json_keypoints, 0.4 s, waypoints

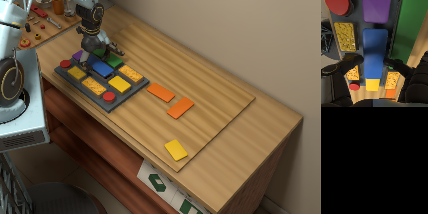R 390 418 85, 0 -1 -100, 86 51 0, 51, tips 0 -41 164, 30 128 154, 0 33 161, -30 118 163. Base. Camera 280 -861 1243, 20 63 -75, 96 -28 2
{"arm": {"points": [389.7, 418.7, 204.6, 358.9, 399.7, 84.8, 420.3, 436.0, 84.4], "thumb": [0.0, -41.4, 164.1], "index": [30.3, 128.2, 153.6], "middle": [0.0, 33.2, 160.6], "ring": [-30.3, 118.0, 162.8]}, "base": [0.0, 0.0, 0.000]}

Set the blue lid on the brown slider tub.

{"arm": {"points": [392.0, 419.5, 189.2, 362.3, 399.8, 69.7, 420.4, 434.6, 68.7], "thumb": [0.0, -39.3, 163.2], "index": [30.3, 128.7, 153.1], "middle": [0.0, 30.2, 159.2], "ring": [-30.3, 122.0, 159.2]}, "base": [0.2, 0.0, 0.001]}
